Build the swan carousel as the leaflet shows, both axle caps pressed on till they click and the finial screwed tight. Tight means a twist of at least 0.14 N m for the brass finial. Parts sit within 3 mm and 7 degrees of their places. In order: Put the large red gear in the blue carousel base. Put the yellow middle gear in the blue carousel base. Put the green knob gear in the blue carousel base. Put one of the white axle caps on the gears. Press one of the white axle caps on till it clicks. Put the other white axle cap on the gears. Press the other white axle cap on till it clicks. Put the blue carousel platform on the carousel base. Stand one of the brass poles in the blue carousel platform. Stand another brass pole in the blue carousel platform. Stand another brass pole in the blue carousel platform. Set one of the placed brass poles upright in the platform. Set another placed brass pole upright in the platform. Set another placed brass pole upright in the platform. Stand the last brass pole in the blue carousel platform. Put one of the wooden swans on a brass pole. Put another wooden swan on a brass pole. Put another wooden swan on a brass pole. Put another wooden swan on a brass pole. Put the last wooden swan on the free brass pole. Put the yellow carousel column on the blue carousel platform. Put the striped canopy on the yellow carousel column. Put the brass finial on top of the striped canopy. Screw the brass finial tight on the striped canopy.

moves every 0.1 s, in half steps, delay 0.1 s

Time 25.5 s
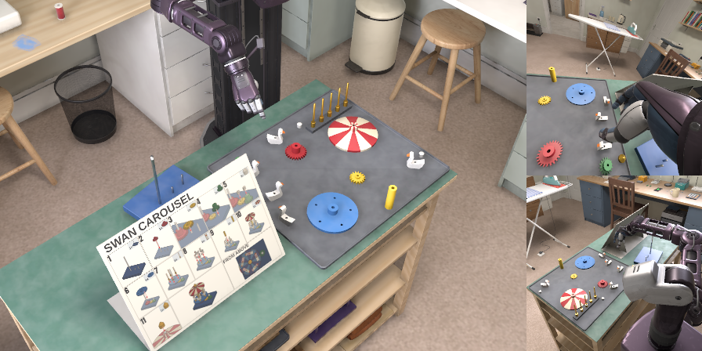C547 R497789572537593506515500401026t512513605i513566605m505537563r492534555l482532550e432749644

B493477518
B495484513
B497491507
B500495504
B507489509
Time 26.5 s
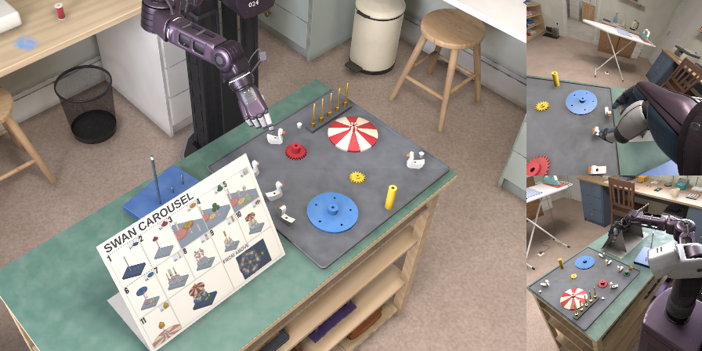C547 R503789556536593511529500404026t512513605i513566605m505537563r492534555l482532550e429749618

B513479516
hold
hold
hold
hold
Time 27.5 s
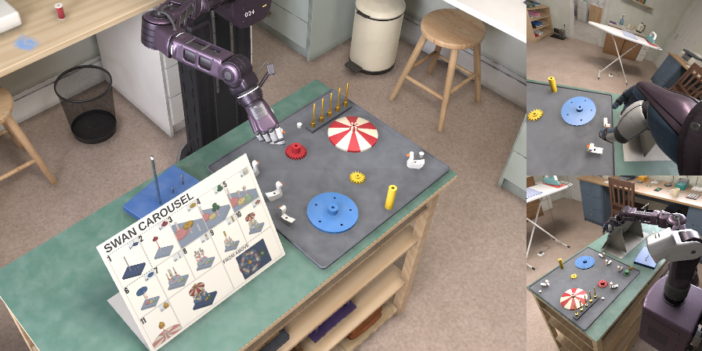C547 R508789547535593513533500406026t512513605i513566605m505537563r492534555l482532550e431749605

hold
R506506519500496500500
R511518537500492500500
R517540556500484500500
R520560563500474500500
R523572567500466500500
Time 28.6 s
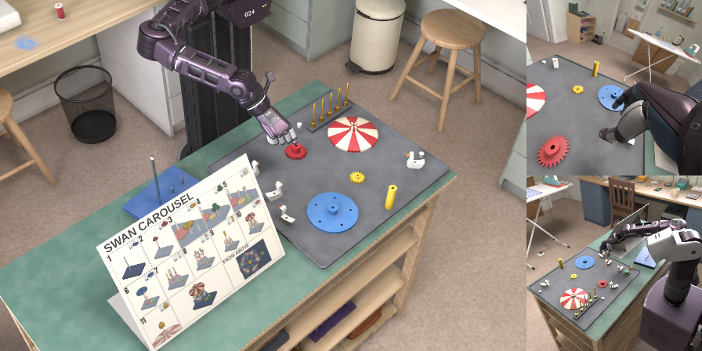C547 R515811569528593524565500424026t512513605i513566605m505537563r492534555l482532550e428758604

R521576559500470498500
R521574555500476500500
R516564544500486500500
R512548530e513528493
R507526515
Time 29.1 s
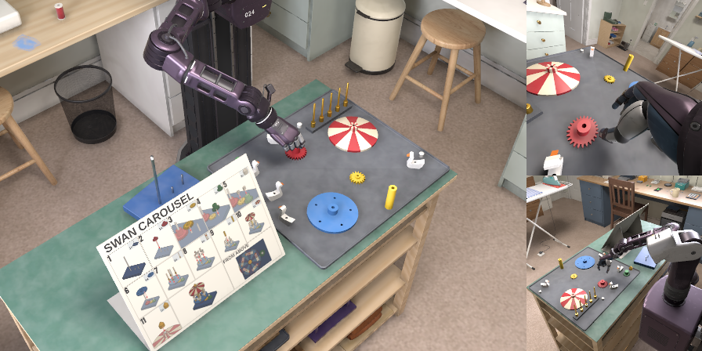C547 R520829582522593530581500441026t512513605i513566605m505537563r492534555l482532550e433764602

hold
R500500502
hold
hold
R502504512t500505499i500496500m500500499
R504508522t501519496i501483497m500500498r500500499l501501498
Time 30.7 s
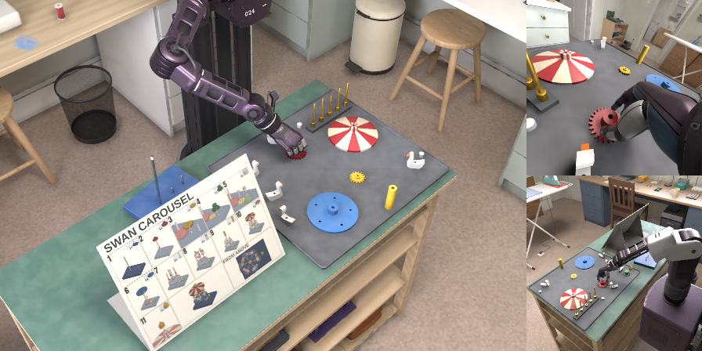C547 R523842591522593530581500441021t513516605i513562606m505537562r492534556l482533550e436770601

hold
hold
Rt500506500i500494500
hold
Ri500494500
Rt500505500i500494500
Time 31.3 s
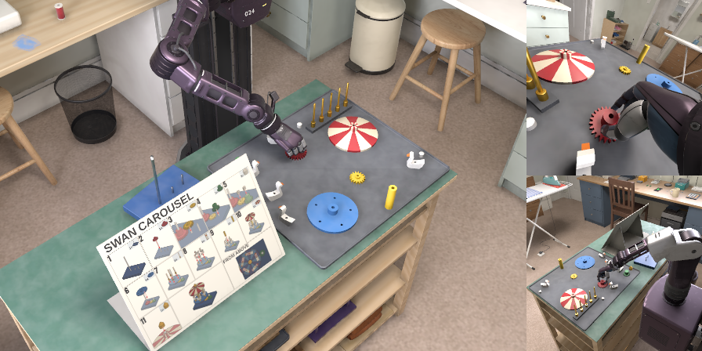C547 R523842591522593530581500441015t513520605i513559606m505537562r492534556l482533550e436770601

Rt500504500i500494500
Rt500501499i500497499
Rt500506498i501493497m500500499r500500499l500500499
Rt501510497i502490497m500500497r500500497l501500498
R503496504i501491498
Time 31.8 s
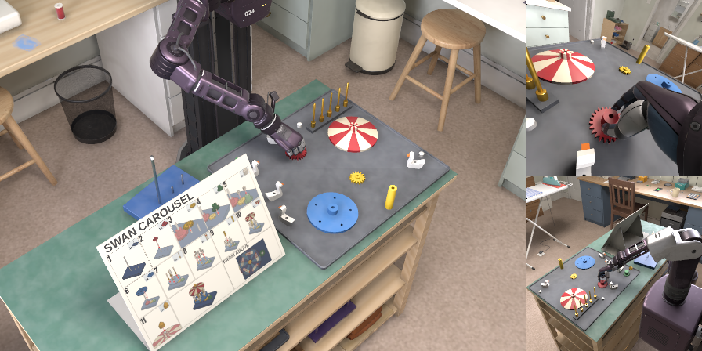C547 R523842591522593530581500441012t513521604i513555605m505537562r492534555l482533550e436770601

R503490504i501492498m500500497l501500498
R501478504m500500497r500500498l500500498
R500466502r500500498l500500498
R500466502m500500497r500500498l500500498
hold
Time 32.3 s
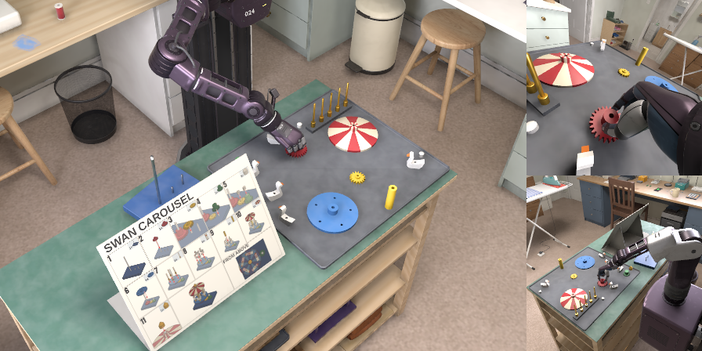C547 R523839591522593530581500441011t513522604i513555605m505537557r492534552l482533547e435768602

Rm500500498r500500498l500501498
Rm500500498r500500498
hold
R498496500m500501498r500501498l500501498
R486488488500502500500
R470476473500506500500
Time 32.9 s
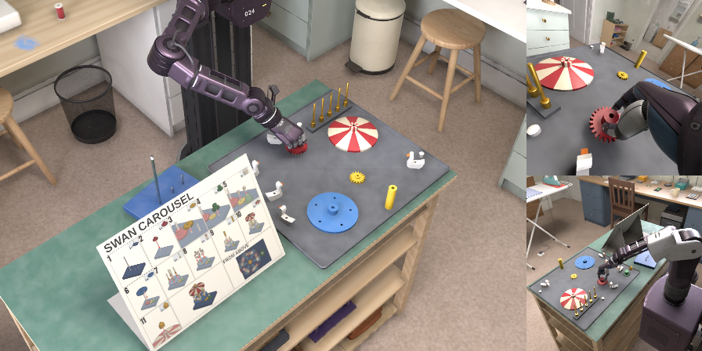C547 R523836591522593530581500441011t513522604i513555605m505537554r492534549l482534544e434767602

R453460456500516500500
R442444444500524500500r500501499
R436438441500528500500e442482525
R432436440500532500500e442482527
R430436442500536502500
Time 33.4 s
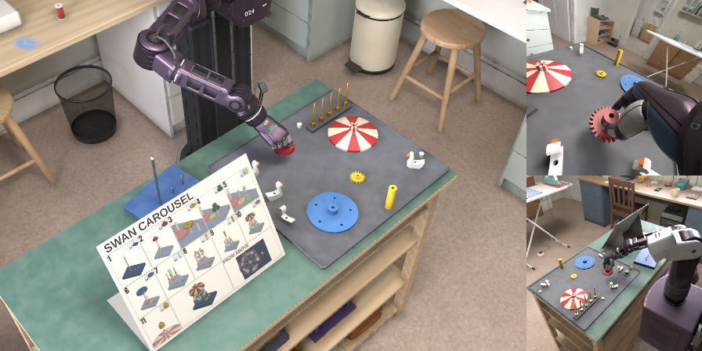C547 R511826579526593527572500430011t513522604i513555605m505538553r492535547l482535543e423764606

R430436444500538502500
R429440446500538502500
R427444449498538500500
R427444451498538500500
R426446453500540502500
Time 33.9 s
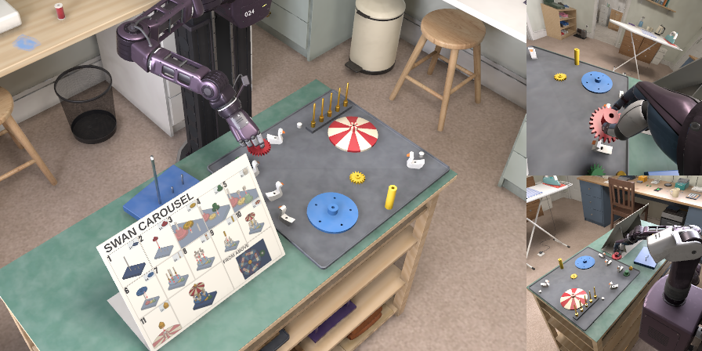C547 R493811564533593518546500411011t513522604i513555605m505538553r492535547l482535543e411763613

R426450455500540502500
R424452455500540502500
R421454458500538502500
R417454459498540502500
R413456462498540500500
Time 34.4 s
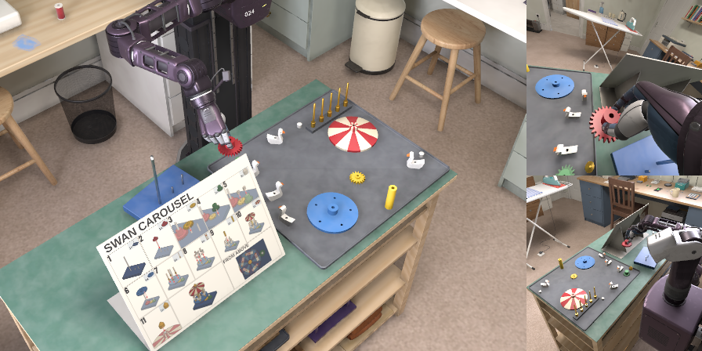C547 R474798552537593506514501401011t513522604i513555605m505538553r492535547l482535543e404765618

R410458464500538500500
R406462467500536502500
R402464468500536502500
R399470472498534502500
R395478475498530502500
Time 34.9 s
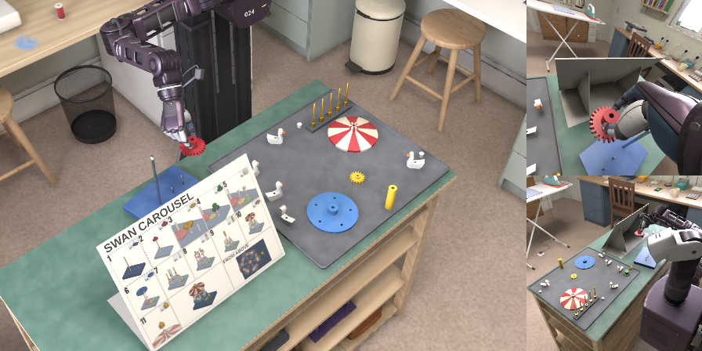C547 R451789543537593494481501402011t513522604i513555605m505538553r492535547l482535543e400767621

R403490484500524502500
R417500489500518500500
R446514496
R473522499
R492518501e501514504
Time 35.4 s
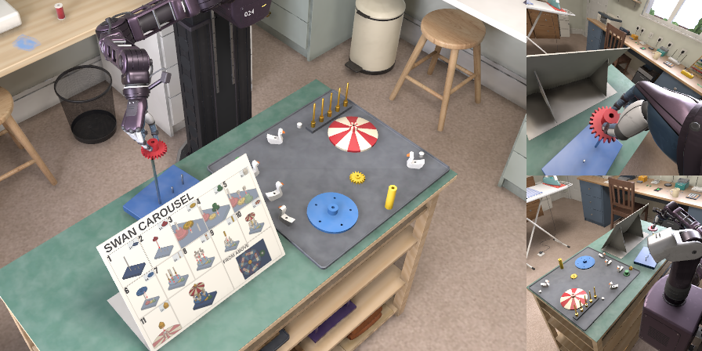C547 R429787538535593487464501407011t513522604i513555605m505538553r492535547l482535543e396769625

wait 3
R502498502
hold
hold
R502498500
hold
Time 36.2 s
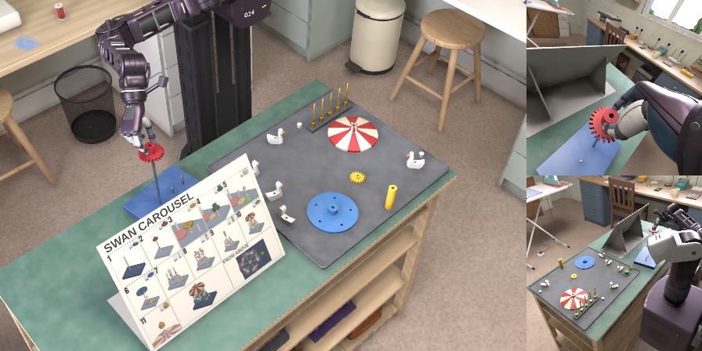C547 R427790538535593487464501407011t513522604i513555605m505538553r492535547l482535543e396771625

hold
hold
R504504501500502500500
R504508499
R502510500
R502510502
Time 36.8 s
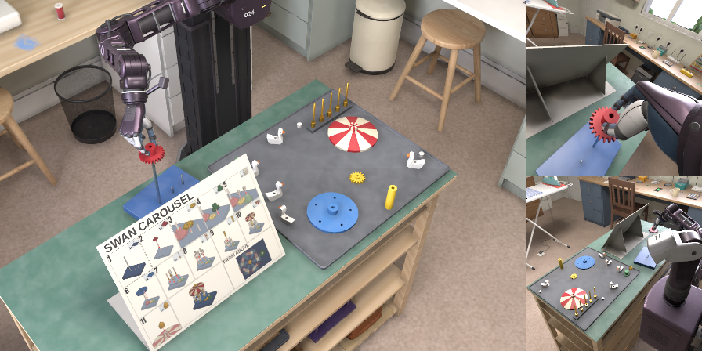C547 R428790538535593487463501407011t513522604i513555605m505538553r492535547l482535543e396771625

hold
hold
hold
R500506502
R500512502
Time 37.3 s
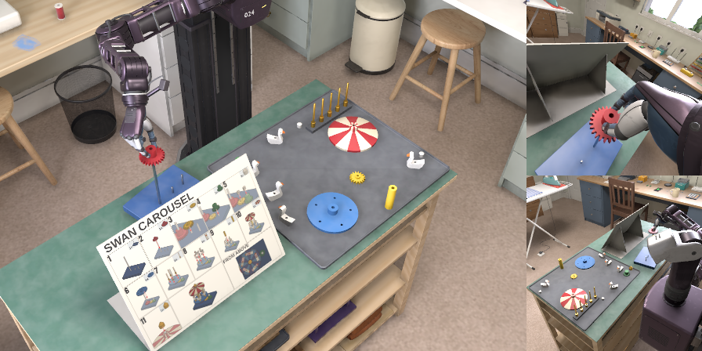C547 R428792538535593487463501407011t513522604i513555605m505538553r492535547l482535543e396771626

R500514502
R502512502
hold
R502502502
hold
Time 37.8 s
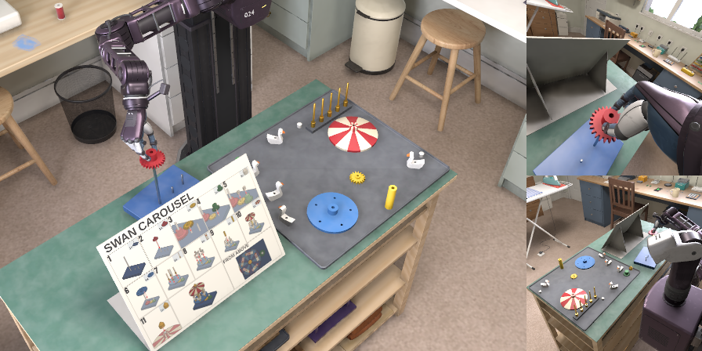C547 R428795538535593487463501407011t513522604i513555605m505538553r492535547l482535543e396771626

hold
R502514502
R502532502
R500556502
R502570502
R502580502e497512507
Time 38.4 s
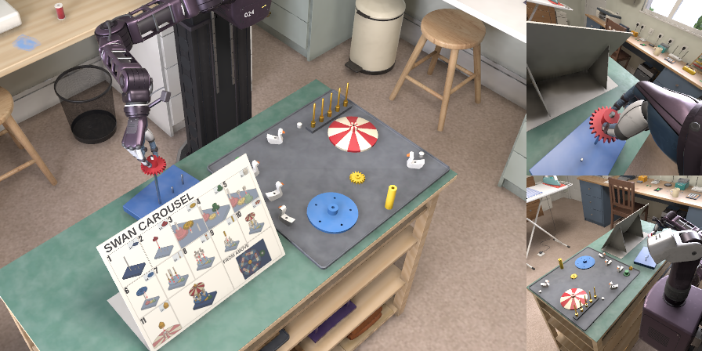C547 R428803538535593487463501407011t513522604i513555605m505538553r492535547l482535543e395772627

R502580502e499512504
R502580502e500508502
R502582502e505498493
R502580502e508486486
R500574502
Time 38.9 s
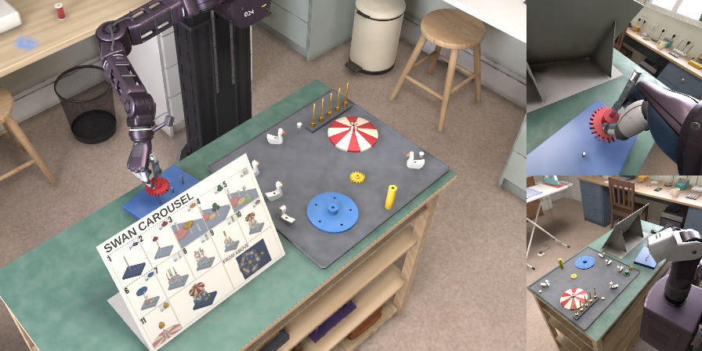C547 R428823538535593487463501407011t513522604i513555605m505538553r492535547l482535543e395774628

R502564502
R502548500
R502534502
R502522502
hold
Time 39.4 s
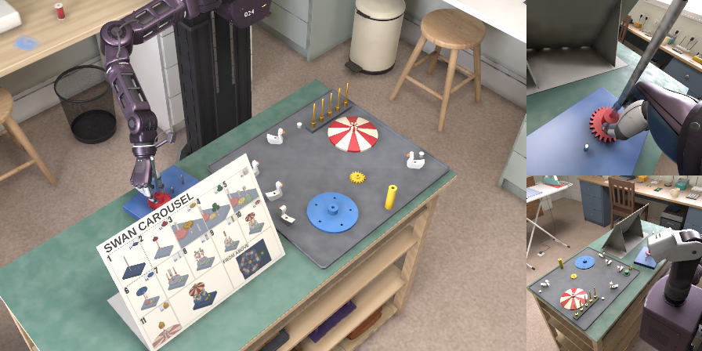C547 R428837538535593487463501407011t513522604i513555605m505538553r492535547l482535543e397772624

R502502502
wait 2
Rt500504499i500496499
R502496502t499500500i500499500
Rt500498500i500502500
Rt500496500i500504500
Rt500492500i500509500m500500502r500500501l500500501
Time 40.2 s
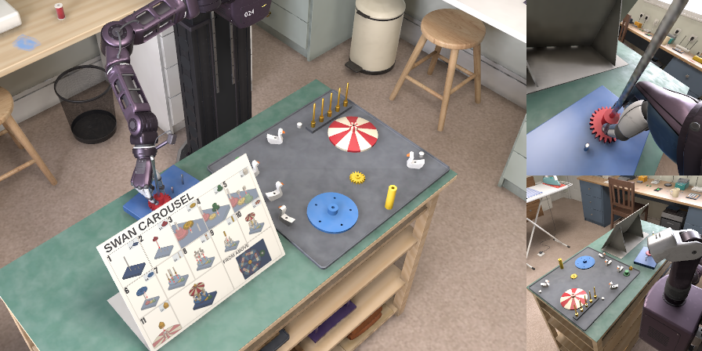C547 R428837538535593487463501407013t512521604i512556605m505538553r492535547l482535543e398772624

Rt500493500m500499506r500499505l500498504
Rt500496500m500498506r500499504l500499503
Rm500499506l501498503
R498494502t500495500i500506500m500500504r500500502l501500503
R493476505t500491500i500509500l501500503
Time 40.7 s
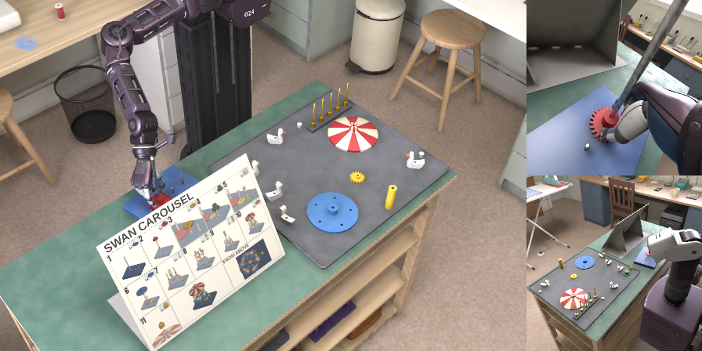C547 R428837538535593487463501407024t512514604i512565605m505536559r492534551l482533546e398772624

R488460514500500502500e478498523
R488450543501496504500m500500501r500500502
R497452572501490506500l500500501
R524460585501484508500
R555470583504478511500r500500502
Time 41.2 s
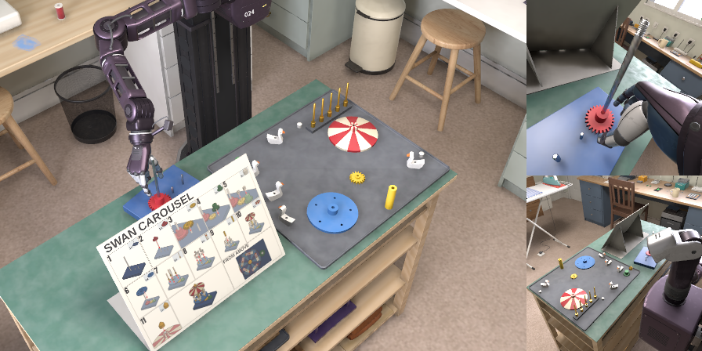C547 R425829545533594488465500406037t512505604i512573606m505536562r492534554l482533549e391773632

R584480578505474513500
R599486569505470515500e503500495
R607490559505468515500e516498475
R611492550503466518500e527494458
R616496545502464520500
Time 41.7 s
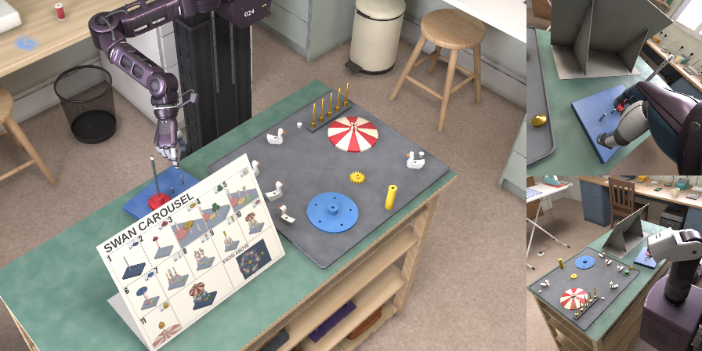C547 R444823563523597497487500401038t512505604i512574606m505536562r492534556l482533550e389773636

R620496540502464520500
R619496534500464520500
R617496529499464518500
R619494524497462519500
R618496522496464519500
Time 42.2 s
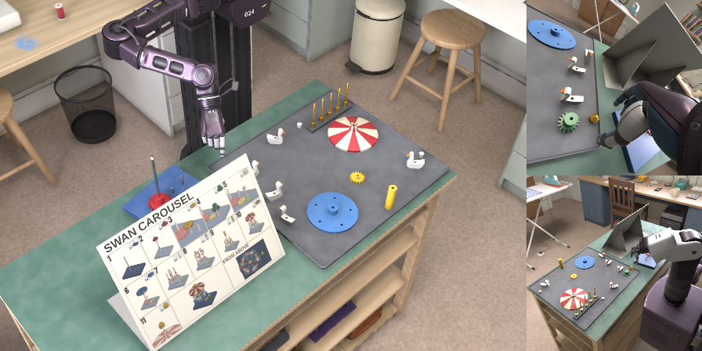C547 R472822573506600501517500401038t512505604i512574606m505536562r492534556l482533550e402768619

R619496518493464518500
R623496515493464518500e607478443
R622496511493466516500e613474452
R622496507491466516500e617478461
R621498503490468514500
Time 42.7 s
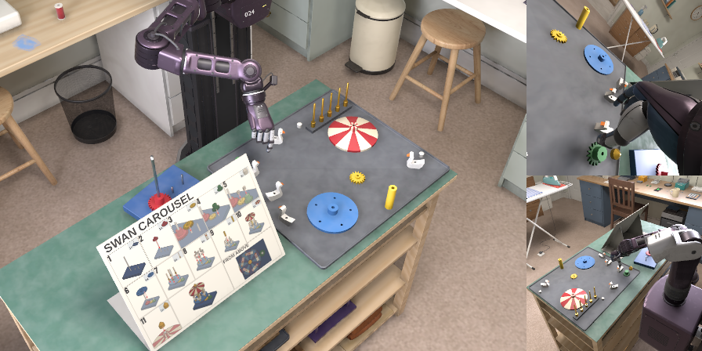C547 R501822577491599496546501411038t512505604i512574606m505536562r492534556l482533550e428764604

R618500502490470512500
R620500498490472510500
R619502494491476508500
R620502487493484505500
R619506483494490503500
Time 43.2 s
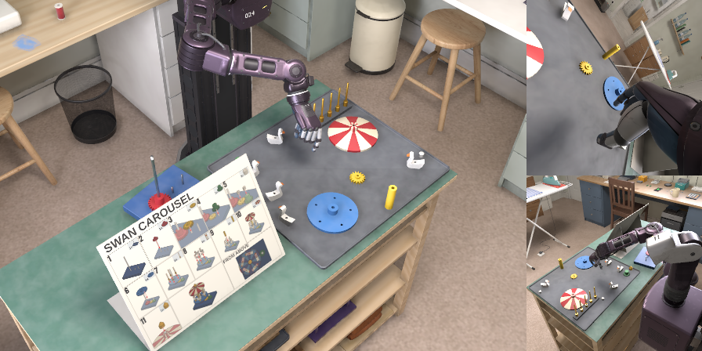C547 R531822576482597485567501426038t512505604i512574606m505536562r492534556l482533550e457761600

R616512478
R609520473
R600534467
R583548464
R552556472
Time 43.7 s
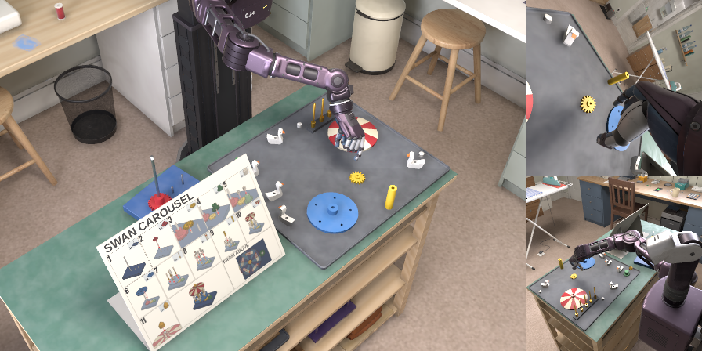C547 R559826570480597483570501429038t512505604i512574606m505536562r492534556l482533550e486767606

R521548484
R503528493
hold
R500502500
hold
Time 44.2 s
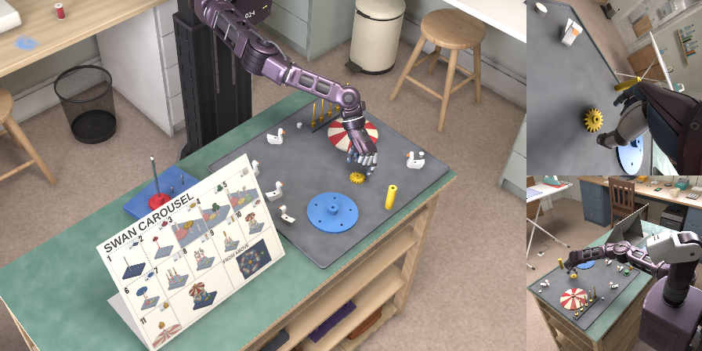C547 R566835565481597482570501429038t512505604i512574605m505536562r492534556l482533550e496775612

hold
hold
R498498502
R498502502
R500522502
R502540502500498500500
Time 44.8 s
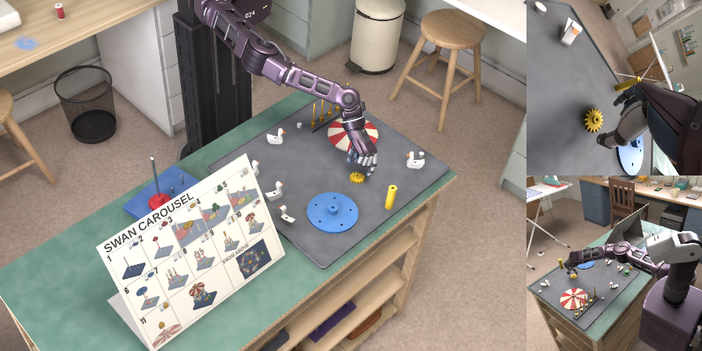C547 R566836565481597482570500429038t512505604i512574605m505536562r492534556l482533550e496776612

R503544504
R500534502
R498524502
R499518504
hold
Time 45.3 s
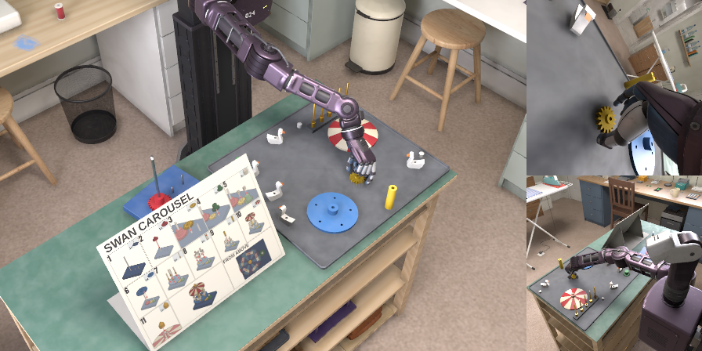C547 R566845565481597482571500429038t512505604i512574605m505536562r492534556l482533550e498781614

R500502502
Ri501501500
hold
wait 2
R498500502
R500498502
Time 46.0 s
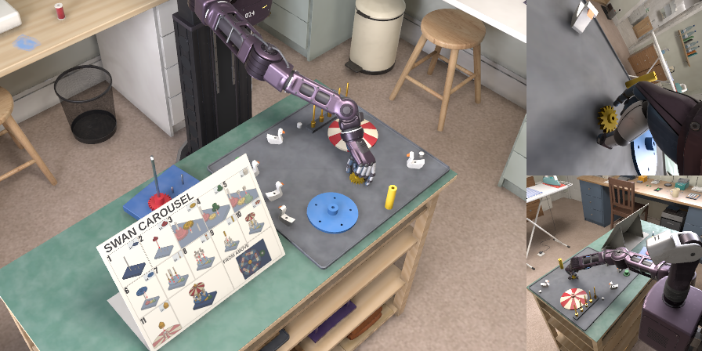C547 R566846565482597481571500429037t512505604i512573605m505536562r492534556l482533550e499782615

Ri501502500
hold
R499498504
hold
hold
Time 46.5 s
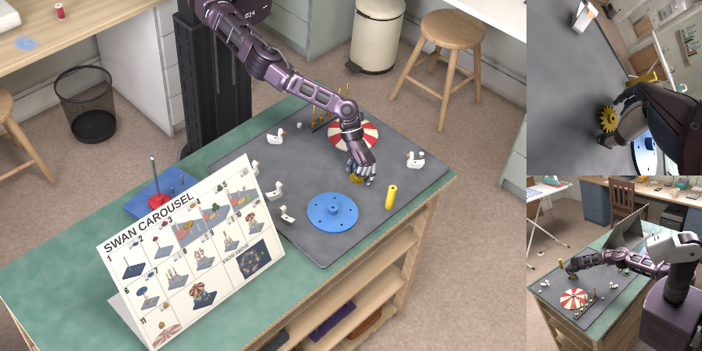C547 R566846565482597482571500429038t512505604i513575605m505536562r492534556l482533550e499782615

Rt501505500i500495500
hold
Rt500505500i499495500
Rt500504500i500495500
Rt500504500i500495500
Rt500504500i500495500
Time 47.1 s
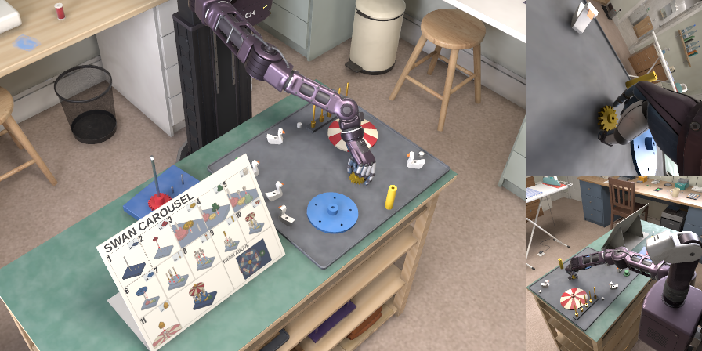C547 R566846565481597482571500429030t513510604i513570605m505536562r492534556l482533550e498782615

Rt500504500i500495500
Ri500495500
Rt500500501i500499500
Rt500505500i500495500m500500499r500500499
Rt500509499i501491499m500500497r500500497l500500498
hold
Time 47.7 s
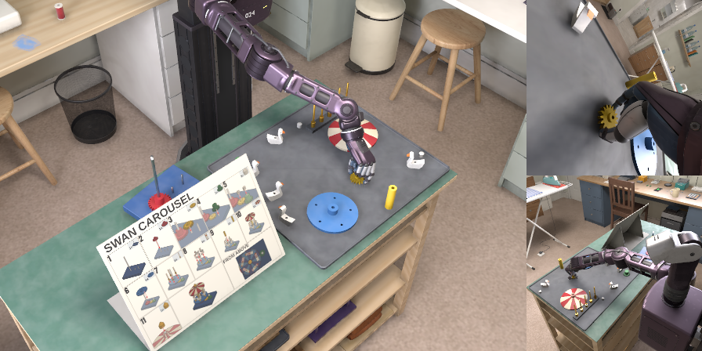C547 R566846565481597482571500429025t513513605i512565606m505536562r492534555l482533550e498782615

Rt501511498i501490498m500500497
Rm500500497r500500498l501500498
Rr499500498
Rt501509499m500500497r499500498l500500498
hold
Rm500500497r500500498l500500498
hold
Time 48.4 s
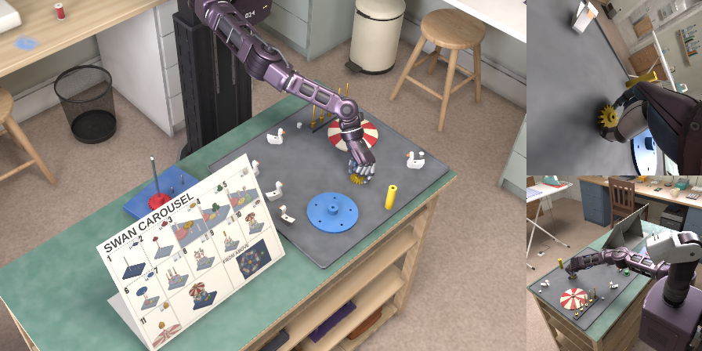C547 R566846565481597482571500429023t513515605i512564605m505536555r491534551l482533546e498782615

hold
R498500502m500501499r500501498l500501499
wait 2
R498498502
R498494502
R500486502r500501499l500501499
R500472502
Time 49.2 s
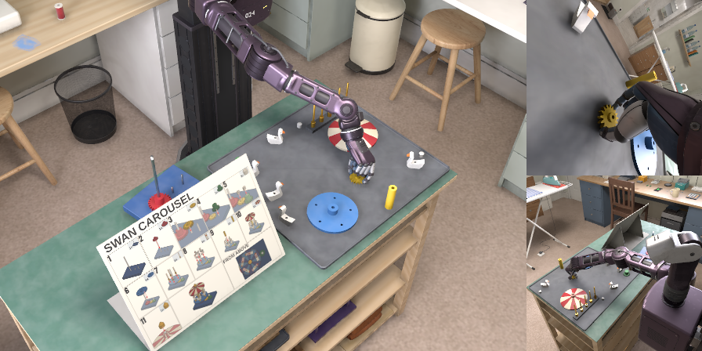C547 R566845565481597482571500429023t513515605i512564605m505537553r492535548l482534544e498781614

R501462504t500507499i501494500
R501470504t500505499i501496500m500500501r500500501l501499501
Rm500500503r500500502l501499502
Rr500499503
Ri500494499l500500502
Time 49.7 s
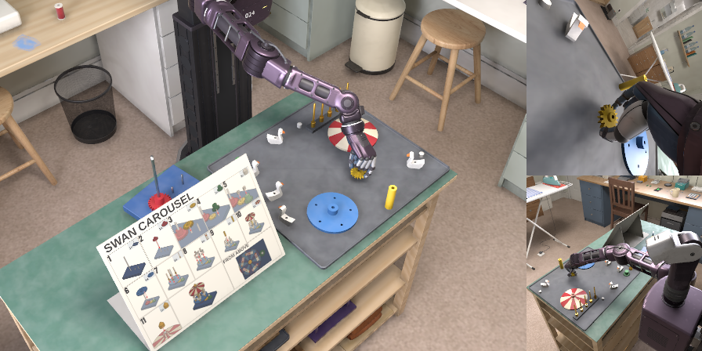C547 R566840565481597482571500429024t513515604i513565606m505537554r492535548l482534544e497778613

hold
R486494501
R463486497
R434476494500502500500
R407470493500504500500
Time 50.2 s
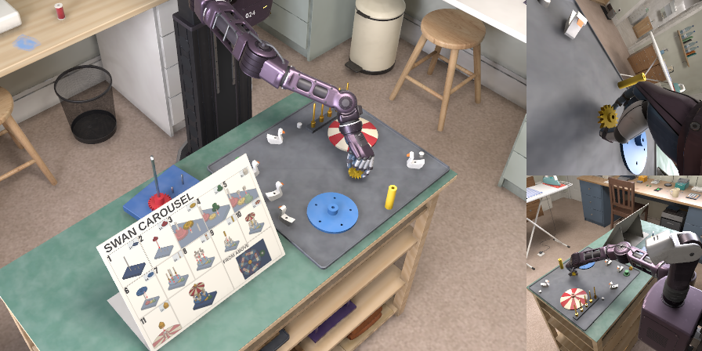C547 R563839565481597482571500429024t513514604i512564605m505537556r492535550l482534546e493776610

R391468492500506500500
R385470493500508500500t500508499i501493499
R385474493502508500500i501492499r500501499l500500499
R384476491502508500500t500509499i501491499m500500499
R384478491500508502500t501510499m500500498r500501498l500500498
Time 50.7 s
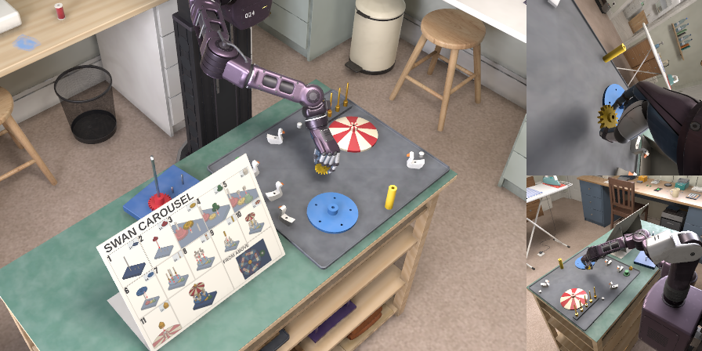C547 R537832563481597482567499426024t513514604i513564605m505537556r492535550l482534545e466768600

R384482490500508502500i501491499
R384484490500508502500m500500498r500501498l500501499
R384486488500508502500l500501499
R384486488500510502500
R384488488502510500500
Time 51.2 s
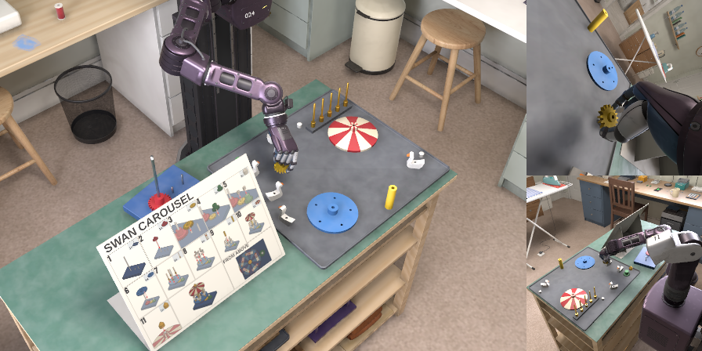C547 R509828559480597483562499422023t513515605i513564605m505537553r492536548l481535543e439766601

R383490486502510500500
R385492485500508500500
R385494485500508502500
R385496483500508502500
R385498483500508500500
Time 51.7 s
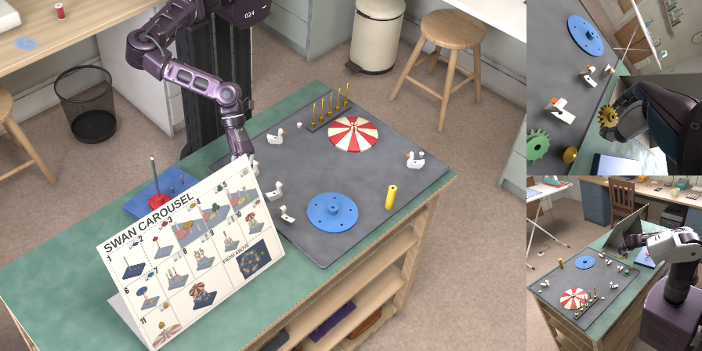C547 R480826555479597485556500417023t513515605i513564605m505537553r492536547l481535543e416767609

R384500481498508500500
R384504481500508500500
R386508481500508502500
R395514483
R408522485498504502500
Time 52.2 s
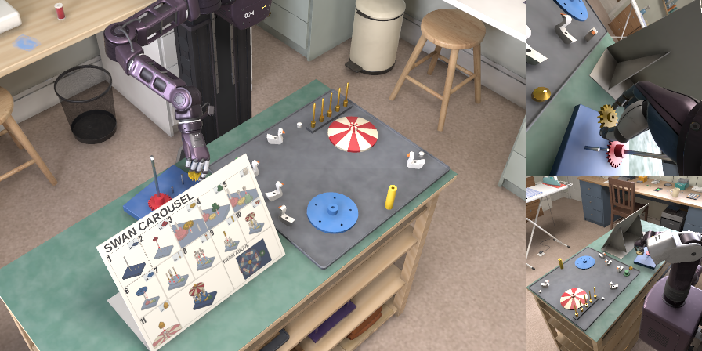C547 R450826550478597487550500413023t513515605i513564605m505537553r492536547l481535543e400770621

R433528488
R462534493500502500500
R487528496
hold
R502502502
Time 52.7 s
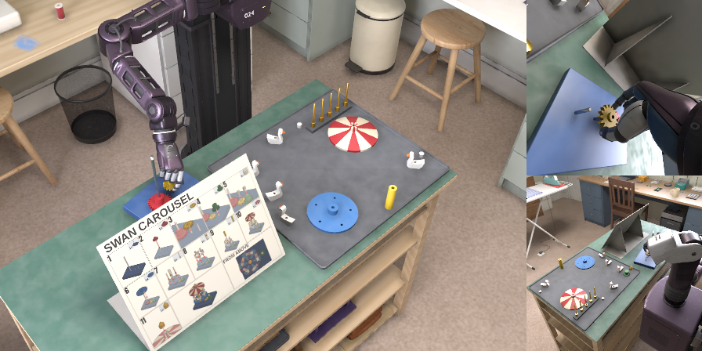C547 R435833548477597487548500412023t513515605i513564605m505537553r492536547l481535543e396771625

hold
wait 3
R504500501
hold
hold
R502498500
